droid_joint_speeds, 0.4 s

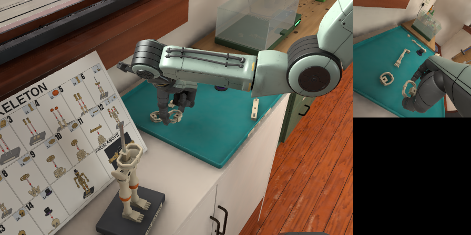R joints -17 18 74 -33 -105 109, 566 27 67, 0 3 -100, -12 -99 -3, 32, tips 19 21 149, 20 90 150, 8 54 76, -14 52 68. Torso joints 748. Camera 165 718 694, 38 -68 -63, -87 -49 0

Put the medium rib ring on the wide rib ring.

[0.09, -0.13, 0.48, 0.26, -0.02, -0.60, 0.85, 0.000, 0.000, 0.000, 0.000, 0.000, 0.000, 0.000, 0.000, 0.000, 0.000, 0.000, 0.000, 0.000]
